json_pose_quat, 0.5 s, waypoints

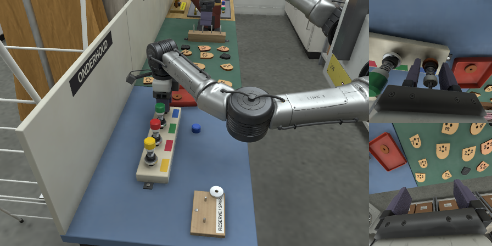R 528 -227 242, 0 0 -100, 0 -100 0, 94. L 640 103 67, 0 0 -100, 0 -100 0, 42. Camera 497 900 608, 8 -79 -61, -99 -10 1
{"right": {"position": [0.528, -0.227, 0.242], "rotation": [0.000, -1.000, 0.000, 0.000], "gripper": 0.094}, "left": {"position": [0.640, 0.103, 0.067], "rotation": [0.001, 1.000, -0.001, 0.000], "gripper": 0.042}}

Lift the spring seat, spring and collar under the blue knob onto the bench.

{"right": {"position": [0.528, -0.228, 0.242]}, "left": {"position": [0.640, 0.103, 0.068], "gripper": 0.002}}
